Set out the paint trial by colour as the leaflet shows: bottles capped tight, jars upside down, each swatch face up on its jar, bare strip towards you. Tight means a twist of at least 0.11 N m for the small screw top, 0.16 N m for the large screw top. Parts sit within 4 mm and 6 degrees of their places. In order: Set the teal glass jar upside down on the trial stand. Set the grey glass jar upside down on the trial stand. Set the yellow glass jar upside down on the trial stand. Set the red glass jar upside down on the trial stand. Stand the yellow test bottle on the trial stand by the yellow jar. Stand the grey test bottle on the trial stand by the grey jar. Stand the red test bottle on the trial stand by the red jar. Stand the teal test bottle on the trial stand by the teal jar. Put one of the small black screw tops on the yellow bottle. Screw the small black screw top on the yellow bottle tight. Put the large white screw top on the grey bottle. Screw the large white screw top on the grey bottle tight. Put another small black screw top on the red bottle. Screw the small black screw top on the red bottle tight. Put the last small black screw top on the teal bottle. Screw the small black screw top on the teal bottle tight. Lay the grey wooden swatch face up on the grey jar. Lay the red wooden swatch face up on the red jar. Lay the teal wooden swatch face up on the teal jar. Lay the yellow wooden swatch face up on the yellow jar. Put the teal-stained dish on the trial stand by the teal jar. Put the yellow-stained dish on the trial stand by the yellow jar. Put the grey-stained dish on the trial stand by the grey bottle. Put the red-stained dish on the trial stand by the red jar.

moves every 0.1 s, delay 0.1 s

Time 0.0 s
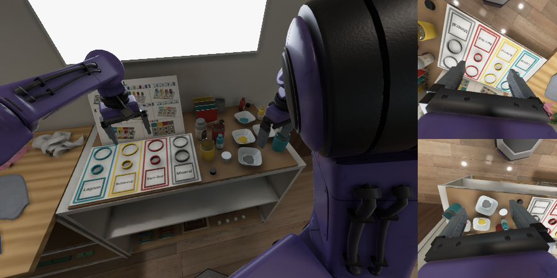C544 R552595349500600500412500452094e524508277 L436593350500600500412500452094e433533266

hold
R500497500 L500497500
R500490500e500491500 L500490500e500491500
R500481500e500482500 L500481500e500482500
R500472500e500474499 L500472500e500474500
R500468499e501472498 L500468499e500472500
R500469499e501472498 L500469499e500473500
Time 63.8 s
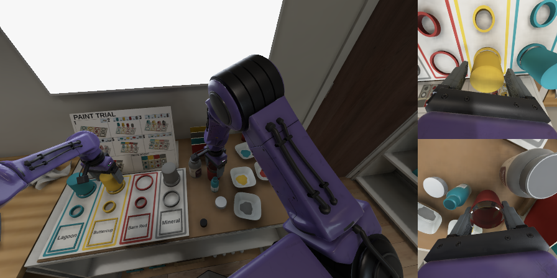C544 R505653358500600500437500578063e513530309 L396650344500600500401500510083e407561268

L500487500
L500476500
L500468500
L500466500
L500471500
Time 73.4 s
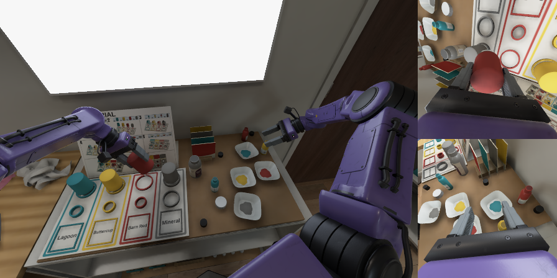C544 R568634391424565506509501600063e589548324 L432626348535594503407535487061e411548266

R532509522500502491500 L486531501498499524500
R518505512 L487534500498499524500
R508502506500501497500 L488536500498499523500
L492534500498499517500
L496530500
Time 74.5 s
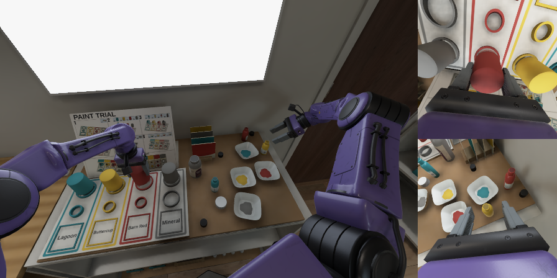C544 R576636397430571507511500599063e588553326 L426646348500600500401500485061e424553274

hold
L500504499
L500508499
L500511499
L500510500
L500507500
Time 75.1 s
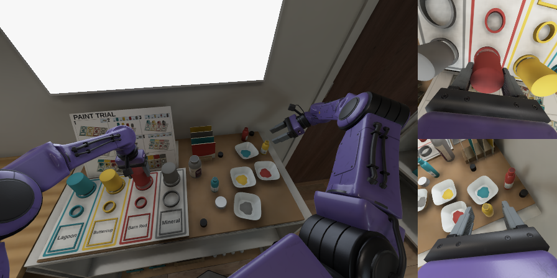C544 R576636397430571507511500599063e588553326 L426649348500600500401500485061e424555274

hold
hold
hold
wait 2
R496506497 L500501500
R492512495 L500503500
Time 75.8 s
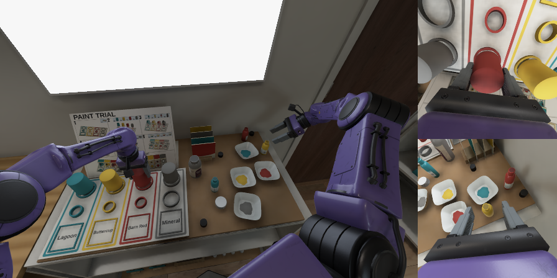C544 R576637397430571507511500599063e588553326 L426650348500600500401500485061e424555274

R489521495
R487526498 L500502500500500500522
R487529501 L500502500500500500500
R487530502
R488530501
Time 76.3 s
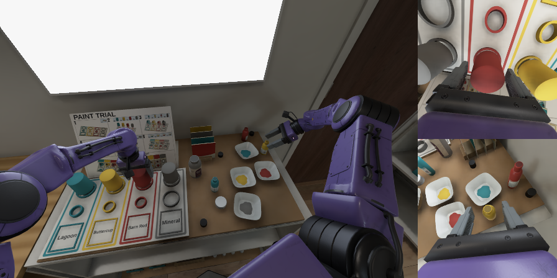C544 R571647396430571507511500599063e587558328 L426651348500600500401500485083e424556274

R488529500
R489526501
R491522501 L500498499
R494514501 L500491500e496496498
R497507500501500500462 L500482500
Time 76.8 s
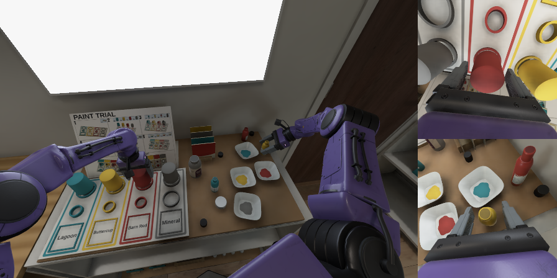C544 R566657396430571507511501599063e585565331 L426650348500600500401500485083e424555274

L500471500
L500465499
R500499500500500500500 L500468499
L499475499
L500486500
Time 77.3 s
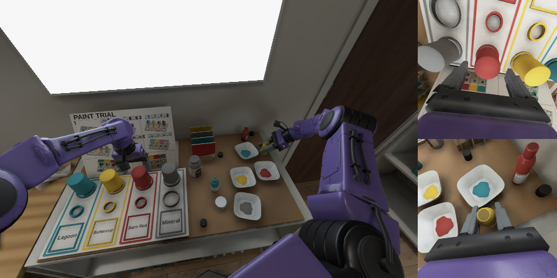C544 R566658396430571508511500599035e584565331 L426638348500600500401500485083e423548272

L500493500
hold
hold
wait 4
R500499499
hold
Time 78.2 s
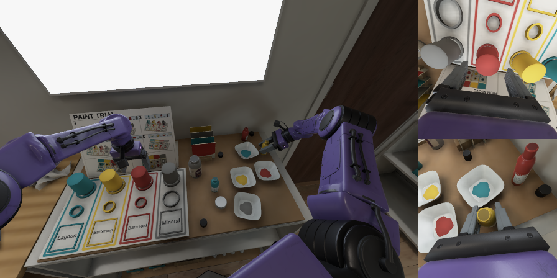C544 R566658396430571508511500599035e584565331 L426636348500600500401500485083e423548271

hold
hold
R500487500e499490499 L497500489
R497474499e498478497 L494500476
R485462494500499500500e495462494 L489499459
R472456486500497500500e491453491 L487499446
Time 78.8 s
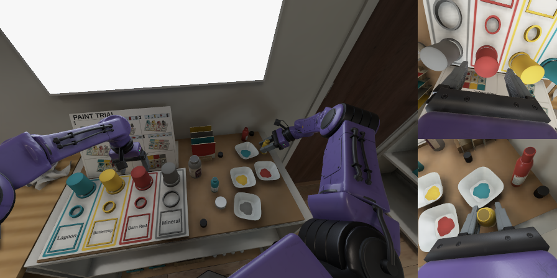C544 R565653396430571508511500599035e584558330 L425636344500600500401500485083e421542267

R458456480500496500500 L485499438
R451458477500495500500 L485500435
R447460476500495500500 L485499434
R446460475499495500500 L485500435
R446460475499495500500 L486500436
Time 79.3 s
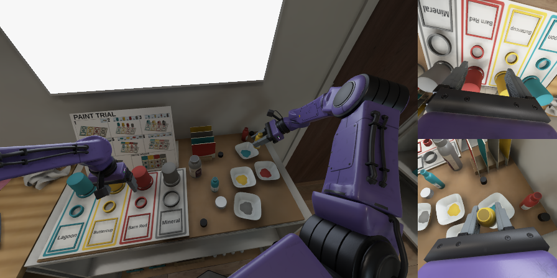C544 R548636388429571504505499600035e577538324 L420636319500600501401500485083e414526253

R446460475499495500500 L487500440e488478463
R446461475500495500500 L489500451e490483469
R446461476500495500500 L491500464
R446461476500495501500 L495500480
R446461476500495501500e476472477
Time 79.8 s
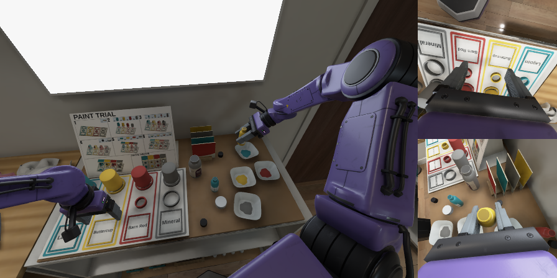C544 R525619378430571499499500600035e568523316 L415636298500600500401500485083e411519241

R446461476500495501500
R446461476500495500500 L500500499
R445460476500495500500
R445461475500495500500
R445462475500494500500
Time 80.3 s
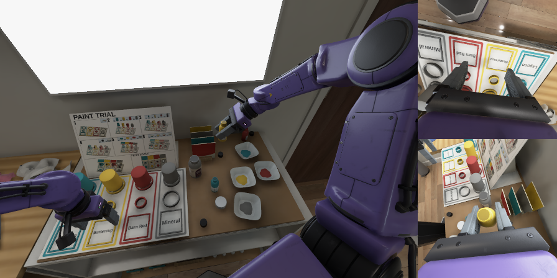C544 R503603367430571494492500600035e559513305 L415636296500600500401500485083e411519240

R444466475499494501500e477487480
R442475474499494501500
R439486473500495501500
R438502472500495500500
R439514473500495500500
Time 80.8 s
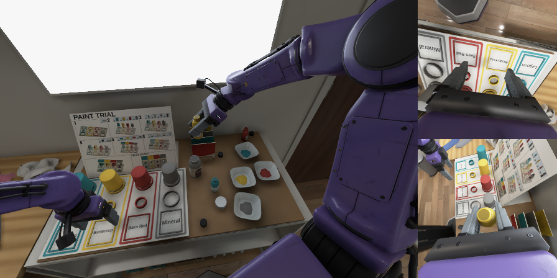C544 R479592356430571489484500599035e548509299 L415636296500600500401500485083e411519240

R442525474500495500500e467509510
R443532475500495501500e466513513
R444536475500495501500e464516515
R445537475500495501500e464520516
R445536476500495500500
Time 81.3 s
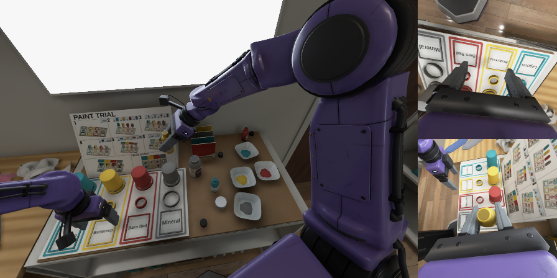C544 R454603345432571483476500597035e533514304 L415636296500600500401500485083e411519240

R445536476500496500500
R445536476500496501500
R445537475500496501500
R445537476501495501500e459533506
R445537476501495500500e458535503
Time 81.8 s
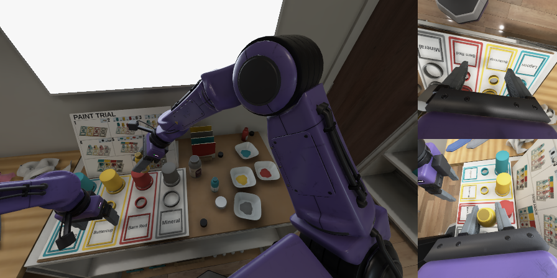C544 R431618334433571478470501595035e517526308 L415636296500600500401500485083e411519240

R445536475501495500500e463540507
R445536475500496500500e469544511
R445536476500496501500e472550512
R446536478500496501500e472554508
R451536480501496501500e473556505
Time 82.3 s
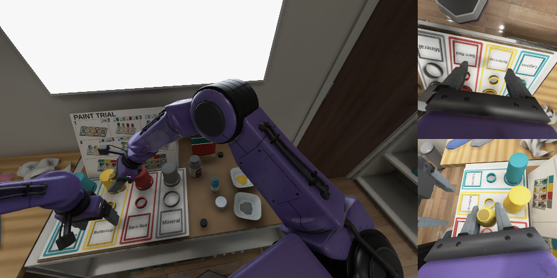C544 R409634324435571473463501593035e503545311 L415636296500600500401500485083e411519240

R458536483501497501500e477554501
R472533489e485545502
R485529495e493536505
R496519500
hold
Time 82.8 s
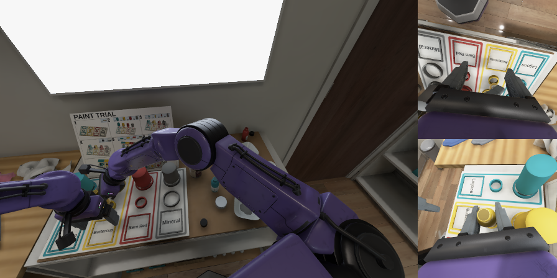C544 R395647317436571471459500591035e497562312 L415636296500600500401500485083e411519241

R501503502500500500500
hold
hold
hold
R501506499
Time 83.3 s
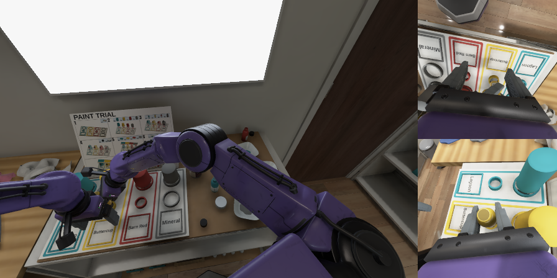C544 R395649318435571471459500591035e497563312 L415636296500600500401500485083e411519241

R501512499e502511504
R500516499e502515504
R500514500
R500509500
hold
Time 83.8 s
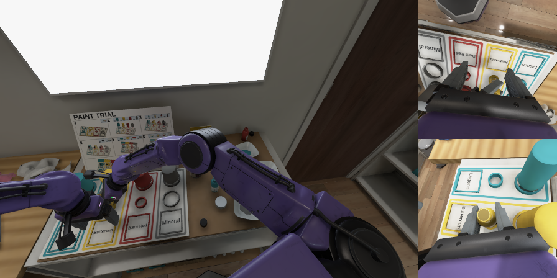C544 R395654317435571471459500591035e497568313 L415636296500600500401500485083e411519240

hold
hold
R500503500
R500506500
R500506500
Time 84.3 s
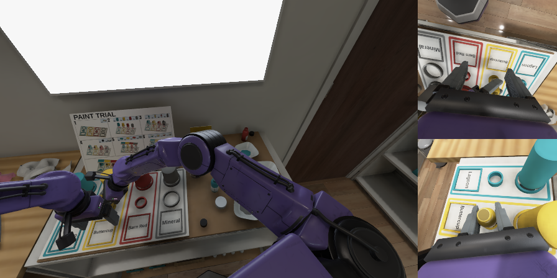C544 R395655317436571471459500591035e497569313 L415636296500600500401500485083e411519241

R500503500500500500517
R500501500
hold
hold
R501498500
R504489502
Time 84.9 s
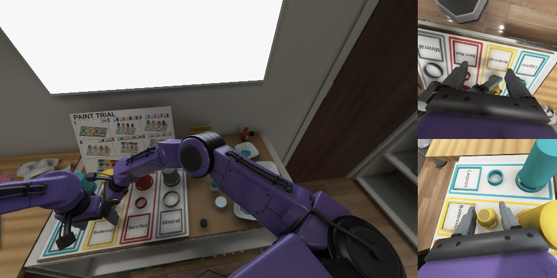C544 R395656318436571471459500591052e497570313 L415636296500600500401500485083e411519240

R509477503
R514464506
R518456507
R523453507
R528456507
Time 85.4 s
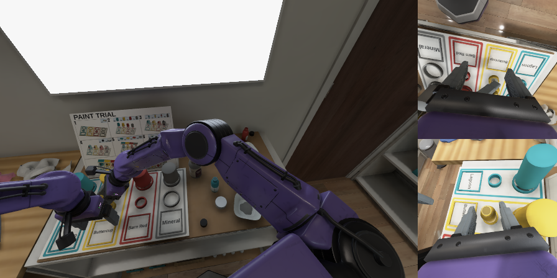C544 R399645320435571472460500592052e502556316 L415636296500600500401500485083e411519241

R542470505
R554484503
R564495501
R568498500
R570500499
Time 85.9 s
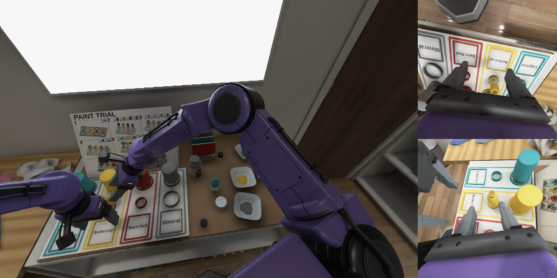C544 R419635322435571472460500592052e520542323 L415636296500600500401500485083e411519241

R569500499
R569501499
R569501499
R569501500
R569501500
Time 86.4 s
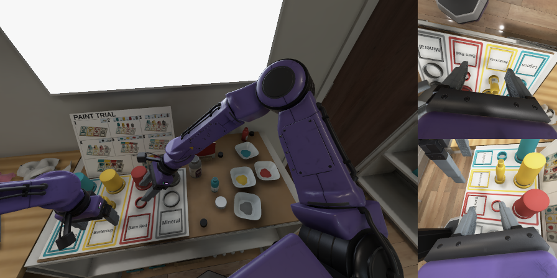C544 R447634322435571472460500592052e545536328 L415636296500600500401500485083e411519240

R569501500
R569501499
R567501499
R563501499 L501500501
R552501499 L509499509502503500500
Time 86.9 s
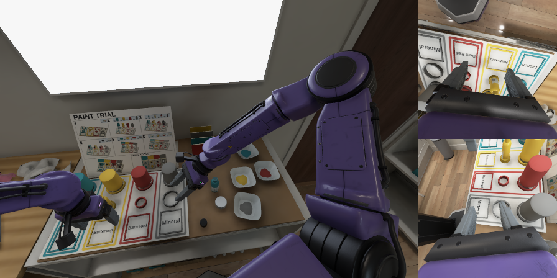C544 R475634322435570472460500592052e568533325 L415636296500600500401500485083e411519240

R538501499 L519498518504506499500
R522501499 L532497531507511498500
L541497541510514498504
L547496547511516497500
R501501501 L550496549512516497500
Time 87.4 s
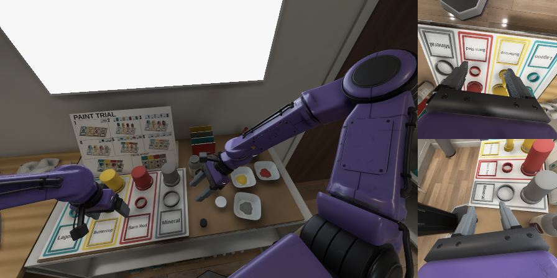C544 R488634322435570471459500591052e575532321 L425636307502600508400502497087e415521246

L552495549512517497500e509513522
L552495549512517497500e510515523
L553495549512517496500
L552495549512517496500
L552495549512517496500
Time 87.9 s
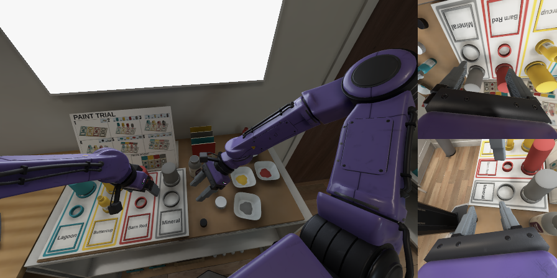C544 R488635322436571471459500591052e575532321 L447634327510597522403505522087e419527256

L552495549512517497500
L553495549513517497500
L553495549513517497500
L551495548512516496500
L548495545511515496500
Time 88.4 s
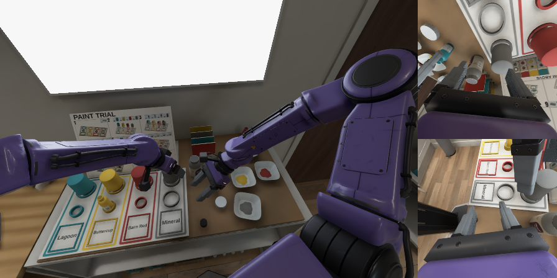C544 R488635322436571471459500591052e575532321 L468632348521592534411503546087e426537267

L539495536509513497500
L529496527508510498500
L516497515
L508499507
hold
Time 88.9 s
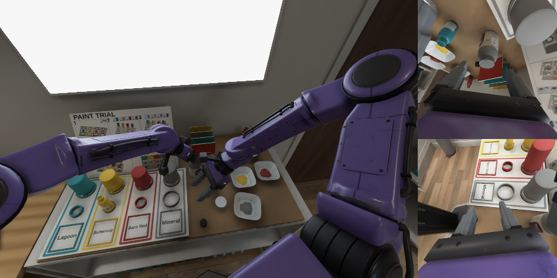C544 R488635322435571471459500591052e575532321 L482630360529587540419500559087e429545272

hold
hold
L501508502e499508503
L503516504
L504524506
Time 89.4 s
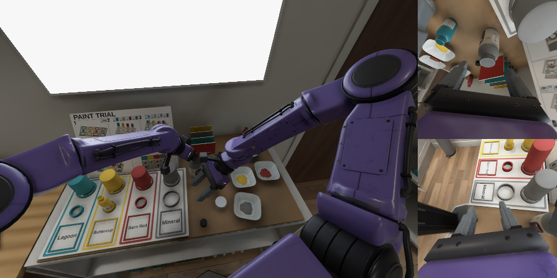C544 R488635322435571471459500591052e575532321 L482632361530587540419500559087e430548273

R500500500 L505528507
L505530506
L505530506
L505530506
L504529506
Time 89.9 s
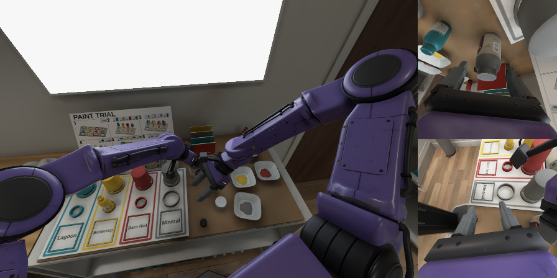C544 R488635322435571471459500591052e575532321 L484644364530587540419500559087e433557277

L504527506
L503522505
L503514503
L501507501
hold
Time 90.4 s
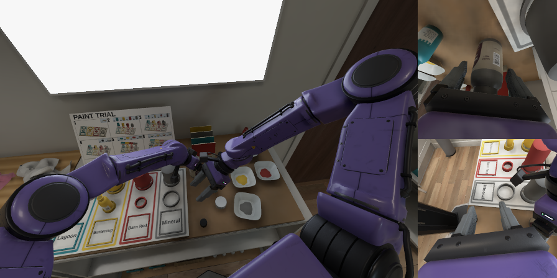C544 R488635322435571471459500591052e575532321 L486653366530587540419500559087e436564279

hold
hold
L500500500500500500462
hold
hold
hold
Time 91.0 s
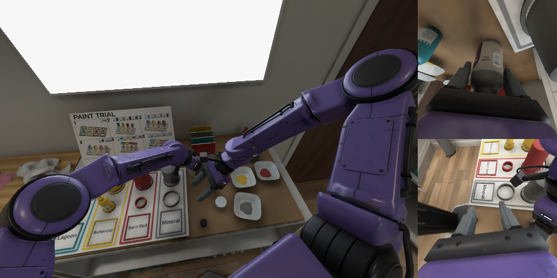C544 R488635322435571471459500591052e575532321 L486653366530587540419500559058e436564279

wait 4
R509500505 L499487500
R519500510 L498475497
R531500517 L493463485
R538500519 L487460468
R535499517 L480461453
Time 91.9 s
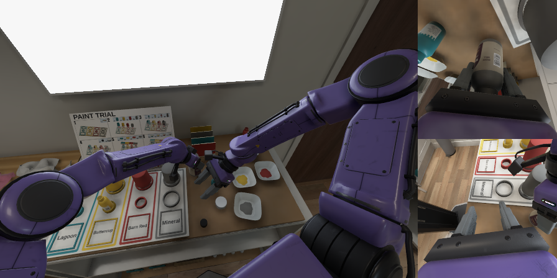C544 R494635326435571471459500591052e580531318 L485646363529587541419500559058e433554276

R527499513 L476465445
R515500507 L473468441e473445464
R507500504 L472472441
L468482445
L464496452
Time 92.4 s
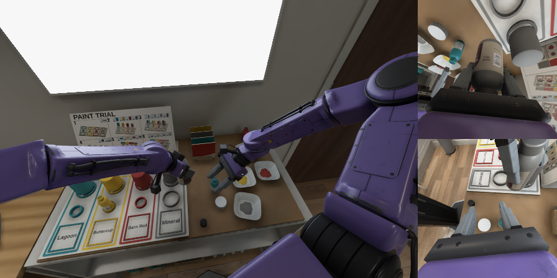C544 R503635331435571471459500591052e583531316 L475632341529586541419500559058e423531261

L465517470
L471532488
L481538499
L490533502
L497520501
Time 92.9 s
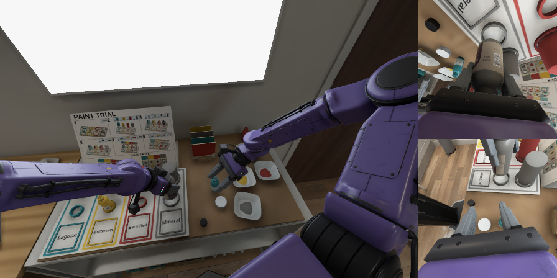C544 R503634331436571471459500591052e583531316 L463641332530587540419500559058e417533260

hold
hold
hold
hold
hold
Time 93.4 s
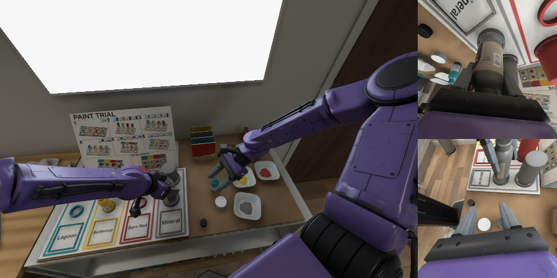C544 R503634331436571471459500591052e583531316 L462644332529587540419500559058e418534262

L500505500
L500510500
L500514500
L500512500
L500508500
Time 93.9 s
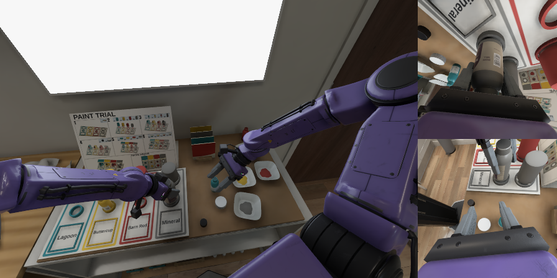C544 R503634331435571471459500591052e583531316 L463648332530587540419500559058e419536264

hold
hold
hold
L500502499
L500505499
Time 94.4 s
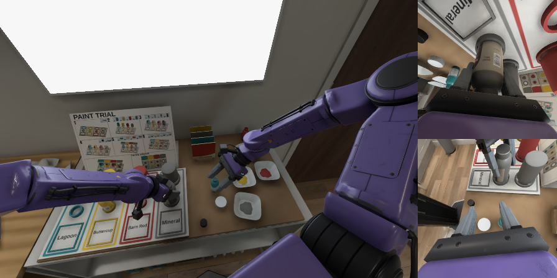C544 R503634331435571471459500591052e583531316 L463650333530587540419500559058e420537264

L500505499
L500503500500500500519
hold
hold
hold
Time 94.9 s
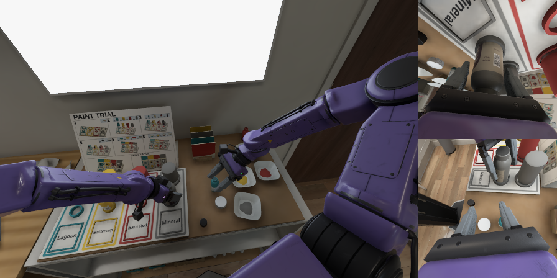C544 R503634331435571471459500591052e583531316 L463651333529587540419500559077e420538265

L500499499
L499491497
L497481496
L495469494
L494462492
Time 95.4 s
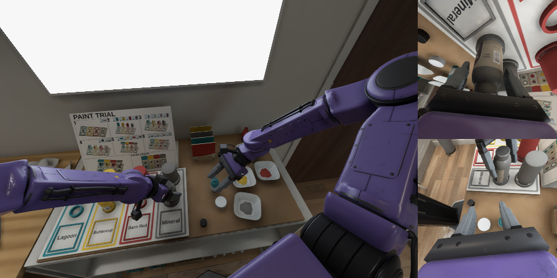C544 R503634331435571471459500591052e583531316 L462646331529587540419500559077e418534262

L493458490
L494459491
L494465492
L496474495
L497485497
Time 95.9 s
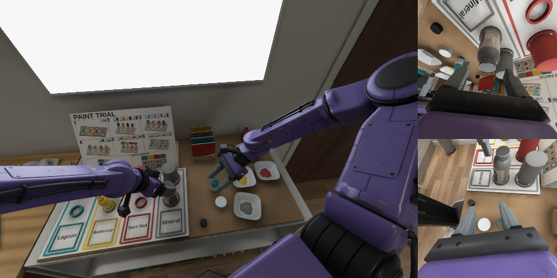C544 R503634331435571471459500591052e583531317 L459631328529587541419500559077e412526252

L499493499
hold
hold
hold
B500500505
B500500519
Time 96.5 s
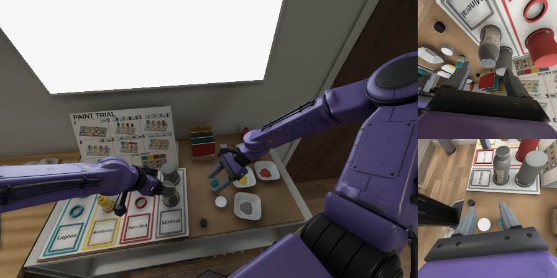C544 R503634331435571471459500591052e583531316 L459629328529587540419500559077e411526251

R499500500 B500500539
L498500499 B500500553
R497500499 B500500555
B500500545
B500500526
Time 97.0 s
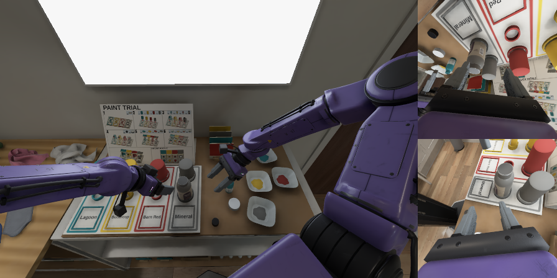C544 R503635331436571471459500591052e584531317 L459629328530587540419500559077e412526250

hold
R503500501 L503500501
hold
hold
hold
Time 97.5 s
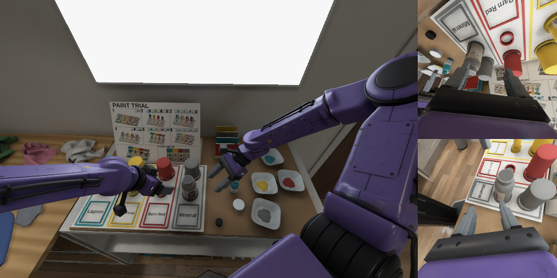C544 R503635331435571471459500591052e583531316 L459629328529587540419500559077e411526250

hold
hold
R502500501
R509501508503497498500
R519501517505495495500
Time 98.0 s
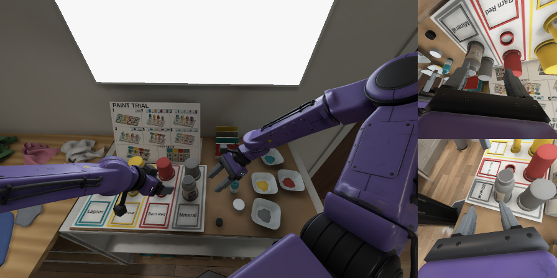C544 R504635331436571471459500591052e583531316 L459629328529587540419500559077e411526250

R531502529509491492500
R541503538512489489500
R547503544513487488500
R549503546514486487511
R550503547514486487500
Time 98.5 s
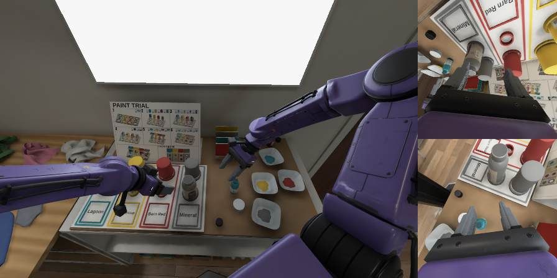C544 R520636347451583475445493583053e578526315 L459629328530587540419500559077e411526251

R549503547514486487500
R550503547514486487500
R550503547514486487500e494502505
R550503547515486487500e496504506
R550503548515487487500e497506507
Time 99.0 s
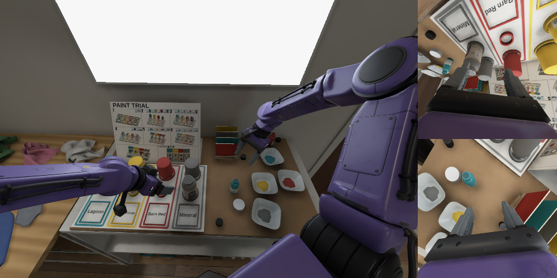C544 R540637366471594485428488568063e575527317 L459629328530587540419500559077e411526251

R550502548515487487500
R550502549515487487500
R550501549515486487500
R550501549515486487500
R550501549514486486500
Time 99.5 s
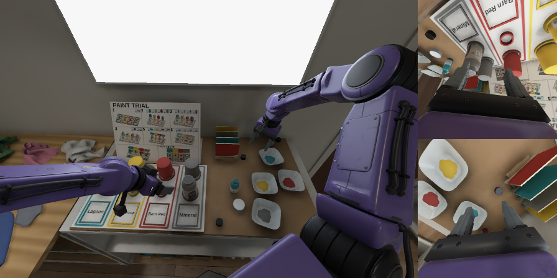C544 R560637387489599501414490550063e574530321 L459629328530587540419500559077e411526250

R549501548514486487500
R548501548514487487500
R545501545514487488500e508518509
R537500538512490490500
R528500528509492492500
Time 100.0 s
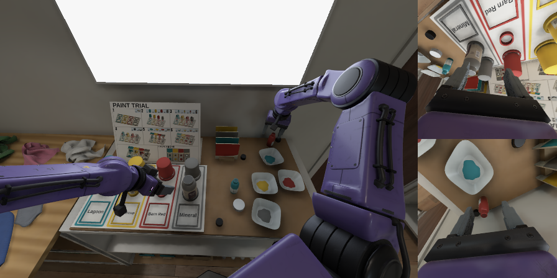C544 R579638406504598520405498532063e575537325 L459629328530587540419500559077e411526250

R516500517
R507500508
R502500503502499499500
R500499500
R500500499501500500500
